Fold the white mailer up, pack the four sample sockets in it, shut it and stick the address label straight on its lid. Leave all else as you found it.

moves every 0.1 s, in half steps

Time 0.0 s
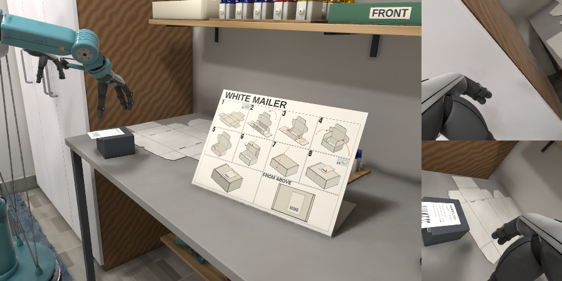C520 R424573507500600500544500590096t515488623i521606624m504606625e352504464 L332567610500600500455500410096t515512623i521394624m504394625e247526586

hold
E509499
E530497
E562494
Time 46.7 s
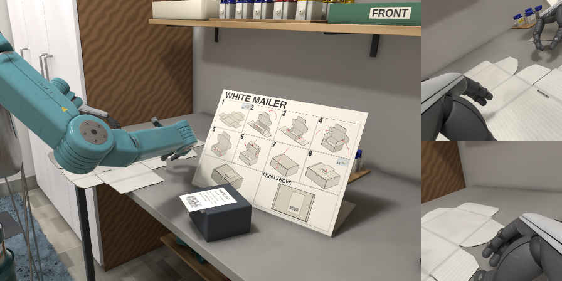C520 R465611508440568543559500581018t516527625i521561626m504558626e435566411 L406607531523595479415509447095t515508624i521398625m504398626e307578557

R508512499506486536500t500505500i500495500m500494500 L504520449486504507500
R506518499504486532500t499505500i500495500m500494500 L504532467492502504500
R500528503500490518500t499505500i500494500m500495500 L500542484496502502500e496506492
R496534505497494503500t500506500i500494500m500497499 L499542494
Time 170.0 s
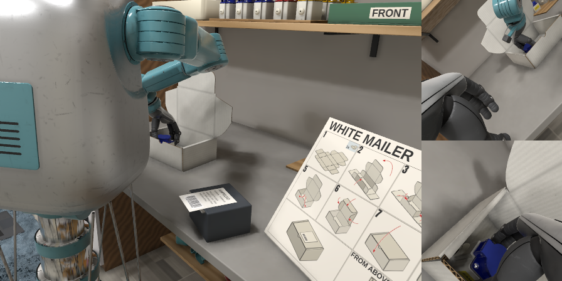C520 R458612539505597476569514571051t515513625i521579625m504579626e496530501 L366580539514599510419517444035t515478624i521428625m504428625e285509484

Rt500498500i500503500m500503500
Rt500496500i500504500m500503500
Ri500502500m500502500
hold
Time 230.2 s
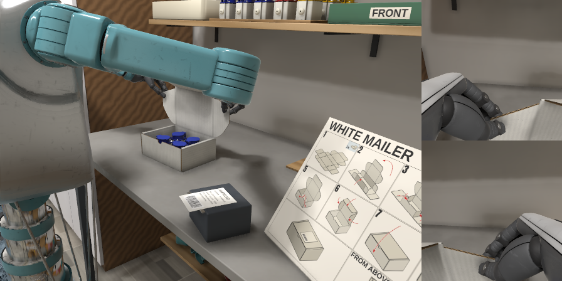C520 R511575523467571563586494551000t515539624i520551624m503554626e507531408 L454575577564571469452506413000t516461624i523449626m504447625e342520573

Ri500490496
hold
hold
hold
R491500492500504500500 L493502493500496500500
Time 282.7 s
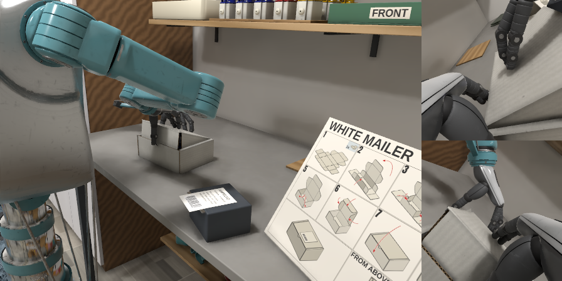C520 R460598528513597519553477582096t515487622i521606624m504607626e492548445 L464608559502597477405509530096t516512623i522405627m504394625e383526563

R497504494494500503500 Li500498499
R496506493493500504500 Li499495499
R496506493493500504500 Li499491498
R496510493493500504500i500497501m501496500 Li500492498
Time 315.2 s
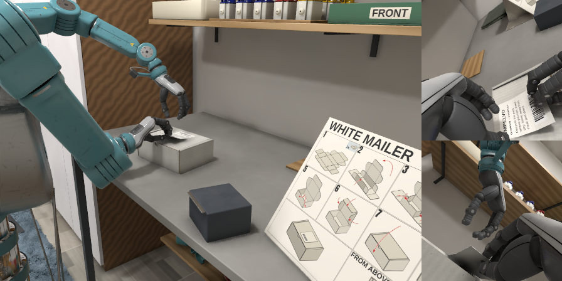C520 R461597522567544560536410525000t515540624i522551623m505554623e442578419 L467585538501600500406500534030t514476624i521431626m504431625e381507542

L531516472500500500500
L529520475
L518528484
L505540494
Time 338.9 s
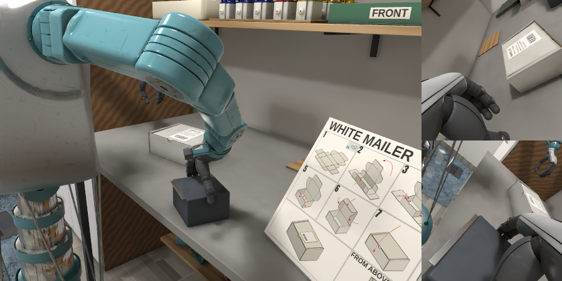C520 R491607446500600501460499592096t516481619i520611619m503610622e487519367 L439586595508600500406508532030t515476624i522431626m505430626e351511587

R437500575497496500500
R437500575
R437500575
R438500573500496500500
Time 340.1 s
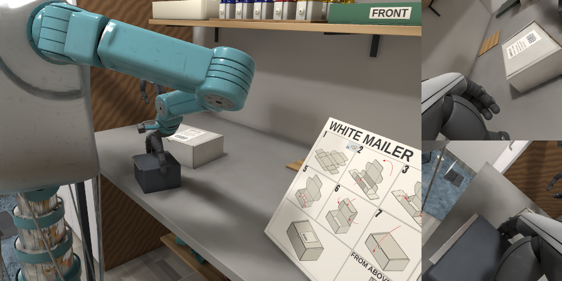C520 R457607487500600500456500590096t517482620i520612618m503612622e504532407 L439586595508600500406508532030t515476624i522431626m505430626e351511587

R436500577
R436500577
R437500575500498500500
R437500575500496500500
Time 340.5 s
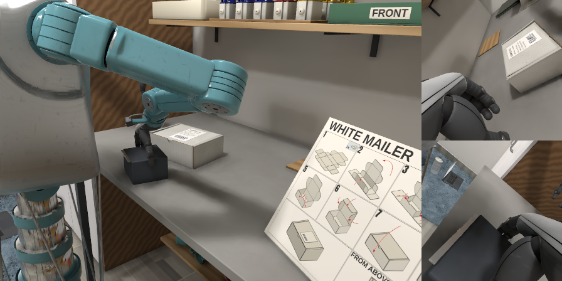C520 R446607501500600500455500589096t517482620i520612618m503612622e503539424 L439586595508600500406508532030t515476624i522431626m505430626e351511587

R437500575
R434500575500496500500e472520595
R435500574
R437500575500496500500
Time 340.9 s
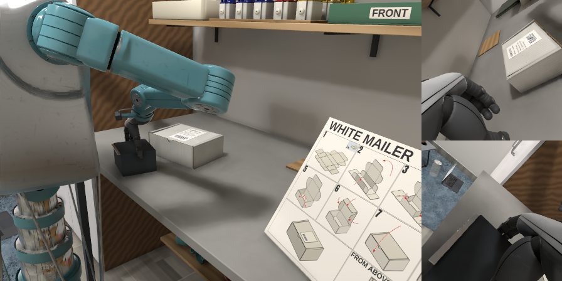C520 R435607514500600500453500588096t517482620i520612618m503612622e498544441 L439586595508600500406508532030t515476624i522431626m505430626e351511587

R441500573
R441500573
R442500572500498500500
R445500571500496500500
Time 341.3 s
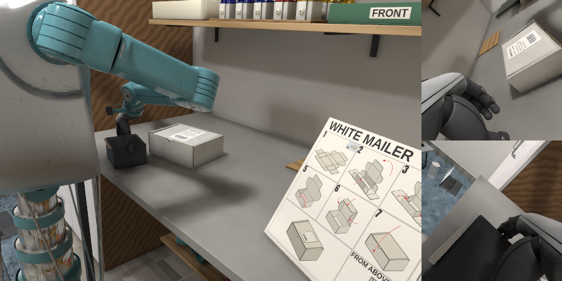C520 R425607528500600500452500588096t517482620i520612618m503612622e490546455 L439586595508600500406508532030t515476624i522431626m505430626e351511587

R446500570e449496569
R447500573
R449500569500498500500
R455500562e445516546
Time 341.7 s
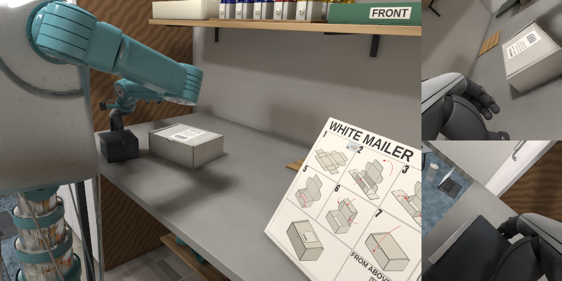C520 R417607540500600500451500587096t517482620i520612618m503612622e480546467 L439586595508600500406508532030t515476624i522431626m505430626e351511587

R460500553500498500500e446528531
R466500545e450530524
R472500534e461520517
Re477510510
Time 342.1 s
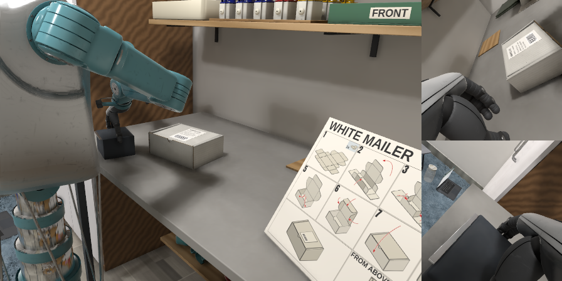C520 R412607547500600500450500587096t517482620i520612618m503612622e472551471 L439586595508600500406508532030t515476624i522431626m505430626e351511587

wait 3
Rt500528505i500487504m501489502
Rt499509503i500496502m500496501
Rt500499500i500501500m500501500
Rt500499499i500501499m500501499
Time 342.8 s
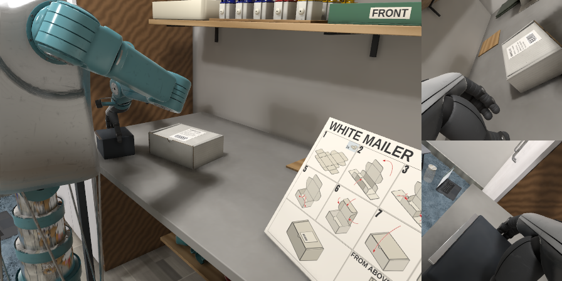C520 R412607547500600500450500587096t517479619i520613618m503612622e471551472 L439586596508600500406508532030t515476624i522431626m505430626e351511587

Rt500500499i500502498m500502498
Rt500501500i500503498m500503498
Rt500498498i500507495m500508495
Rt499494495i501508495
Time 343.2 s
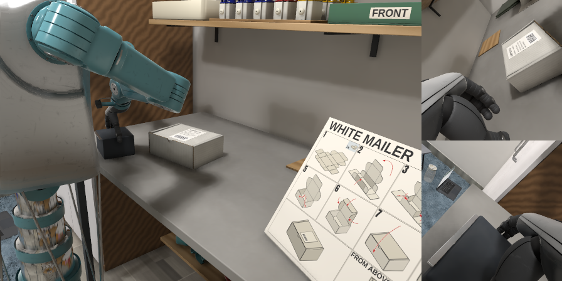C520 R411607547500600500450500587096t517476617i520617615m503616619e470551472 L439586596508600499406508532030t515476624i522431626m505430626e351511587

Rt503494494i501506497m501505496
Rt498497496i501502500
Rt497500498
Rt497502501i500498502
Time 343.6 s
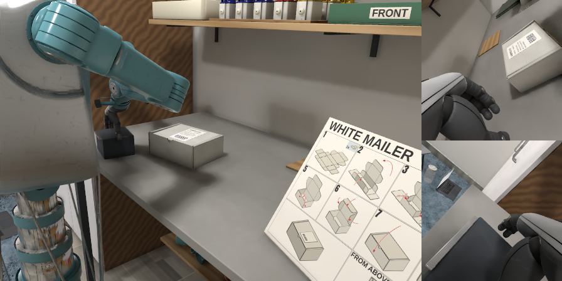C520 R411607548500600500450500587096t516470611i521622613m504621615e470551472 L438586596508600499406508532030t515476624i522431626m505430626e351511587

R500498500t499502502
R500478500t500502502e502500501
R500454500e506490502
R500442500
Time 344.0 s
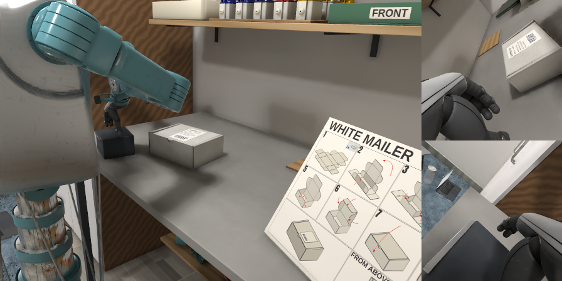C520 R411602548500600500450500587096t515472613i521621614m504621615e471551472 L439586596508600499406508532030t515476624i522431626m505430626e351511587

R500444500
R500464500
hold
hold
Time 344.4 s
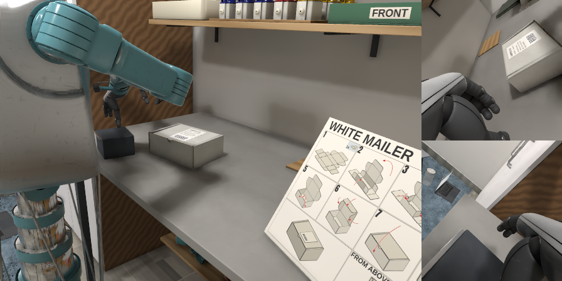C520 R411594548500600500450500587096t515472613i521621614m504621615e472547473 L439586596508600499406508532030t515476624i522431626m505430626e351511587

hold
R541482474495508496500t500502502i500495504m500495504
R584466447489518491500t500506504i500490507m500490507
R605458433488522490500t500508505i500488508m500488508
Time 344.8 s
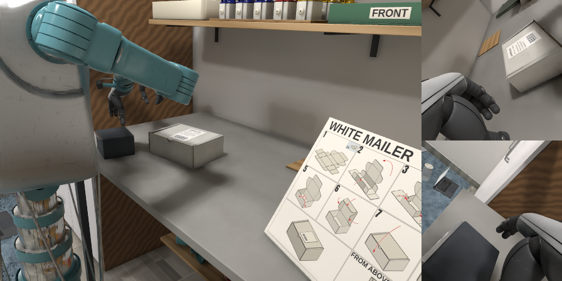C520 R419591542503600497455504589096t515475615i521616618m504617619e478545469 L438586596508600499406508532030t515476624i522431626m505430626e351511587

R604458432488522490500t500508505i500487507m500488506
R602458431486524489500t500507504i500486504m500488503e565460445
R604456432486524489500t500506503i500487502m500488501e561454444
R605458431485524490500t500506503i500491500m500489500
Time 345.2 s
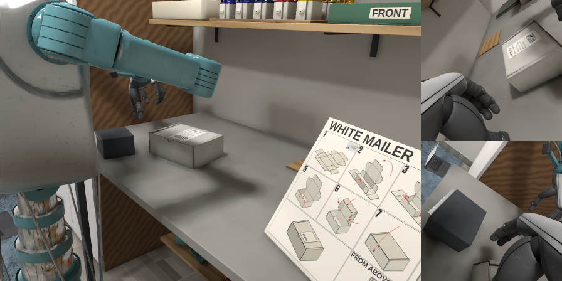C520 R441582528509599488471514595096t515484621i521598625m504601625e492538457 L438586596508600499406508532030t515476624i522431626m505430626e351511587

R605458431485524490500t500509503i500491500m500488500
R604458432484524487500t500510502i500487500m500487500
R604456432484522487500t500510501i500486500m500487500
R603458429485524490500t500509500i500487500m500488500
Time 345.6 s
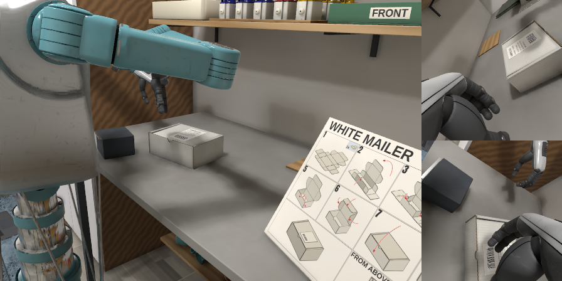C520 R462573514513596476489525596074t515496624i521584625m504585625e501530443 L438586596508600499406508532030t515476624i522431626m505430626e351511587

R602458428485524490500t500512500i500488500m500488500
R600460427484524487500t500513500i500488500m500488500e521456432
R599460426484524487500t500513500i500495500m500490500
R598460423484526487500t500512500i500496500m500496500
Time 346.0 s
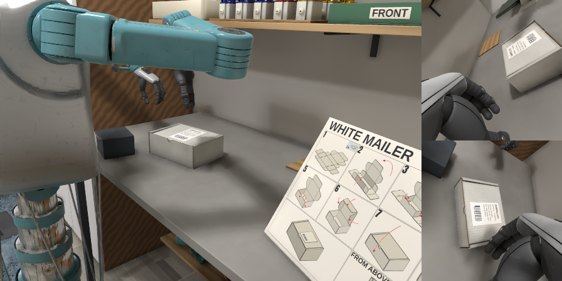C520 R483565498515592465508535593045t515510624i521570625m504570625e506522428 L439586596508600499406508532030t515476624i522431626m505430626e351511587

R598462420486526489500t500512500i500497500m500497500
R595462420486526489500t500511500
R595462420484526487500t500503500i500497500m500498500
R595462420484526487500t501515496i500489497m500494498
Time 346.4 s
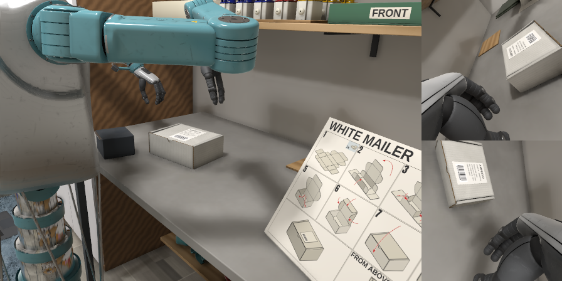C520 R503556481515587453528542586030t515523624i521567625m504567625e507516414 L439586596508600499406508532030t515476624i522431626m505430626e351511587

R597462421484526487500t500503500i500501500m500500501e495472449
R597462421484524487500t501510498i500496499m500498499
R595462420484524487500t502519495i499490497m500495498
R595464420486526489500t500497501i500504501m500502500
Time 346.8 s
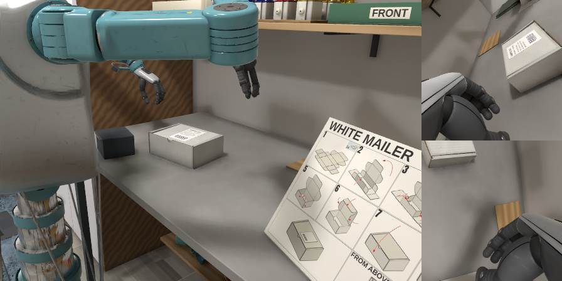C520 R523548464512580441546548575011t516536622i521559623m504563624e506512404 L439586596508600499406508532030t515476624i522431626m505430626e351511587

R597464421486526489500
R595468420484524487500m500505502
R594472422484522487500
R596478423486520489500e496486489
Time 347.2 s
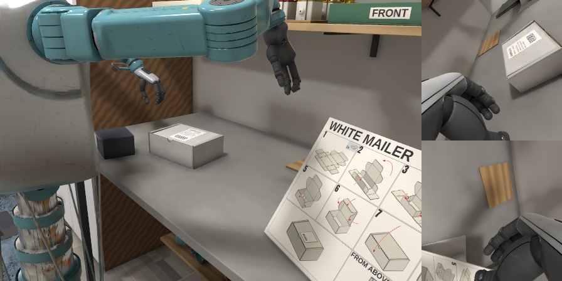C520 R543541447506573432562550560026t515527624i521567625m504567625e504510399 L438586596508600499406508532030t515476624i522431626m505430626e351511587

R594486425489520488500
R594494425490518490500
R593502426490516490500
R593506426489514491500
